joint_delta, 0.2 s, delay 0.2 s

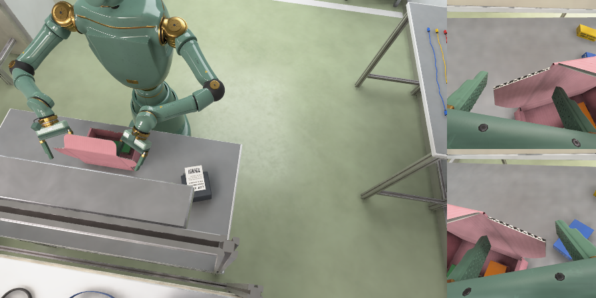R joints 66 39 -57 102 68 -68 -133, 620 -129 165, 66 41 -64, 48 -87 -6, 95. L joints 84 46 -82 105 64 -58 -118, 615 141 169, 69 -36 -64, -43 -90 4, 95. Torso joints 333. Base. Camera 1007 561 1272, -42 -3 -91, -16 99 4

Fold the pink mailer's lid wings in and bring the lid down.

R502454477552396327767480 L500455498536447327727480 B500500500
